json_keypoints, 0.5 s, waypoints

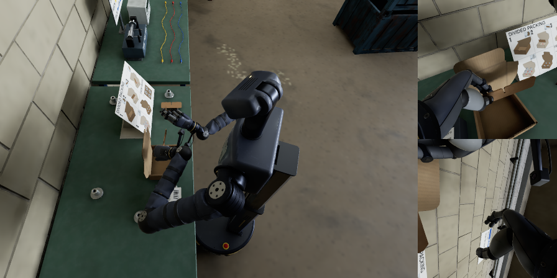R 464 -167 347, 92 -36 14, 12 61 78, 62, tips 15 8 125, 24 85 126, 6 85 125, -10 40 66, -22 39 60. L 440 -21 207, 23 -37 -90, -95 -30 -11, 0, tips 15 -40 124, 24 -53 125, 6 -54 125, -10 -43 56, -22 -41 51. Base. Camera 98 477 1284, 10 -51 -85, -95 -30 7
{"right": {"points": [353.7, -123.8, 330.5, 459.2, -192.6, 315.2, 469.4, -142.3, 379.1], "thumb": [15.3, 8.0, 124.8], "index": [23.7, 84.9, 125.7], "middle": [6.3, 85.0, 125.4], "ring": [-10.3, 39.9, 65.8], "little": [-21.7, 38.7, 59.6]}, "left": {"points": [413.0, 23.8, 314.5, 431.0, -24.2, 205.6, 450.0, -18.1, 207.9], "thumb": [15.2, -39.8, 124.2], "index": [23.7, -52.6, 125.1], "middle": [5.8, -53.9, 124.8], "ring": [-10.1, -43.1, 56.0], "little": [-21.8, -41.5, 51.2]}, "base": [0.0, 0.0, 0.000]}

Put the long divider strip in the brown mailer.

{"right": {"points": [354.2, -123.2, 330.8, 459.5, -191.9, 314.9, 469.9, -142.2, 379.1], "thumb": [15.7, 8.8, 124.8], "index": [23.6, 84.2, 125.7], "middle": [6.2, 84.3, 125.4], "ring": [-10.3, 39.8, 65.8], "little": [-21.4, 38.6, 59.7]}, "left": {"points": [420.5, 28.7, 231.3, 429.8, 0.6, 114.5, 448.3, 8.1, 115.9], "thumb": [16.2, -51.4, 120.2], "index": [22.0, -46.0, 122.5], "middle": [5.5, -48.3, 122.1], "ring": [-10.2, -43.4, 55.7], "little": [-20.9, -40.3, 52.6]}, "base": [-0.1, 0.0, 0.000]}
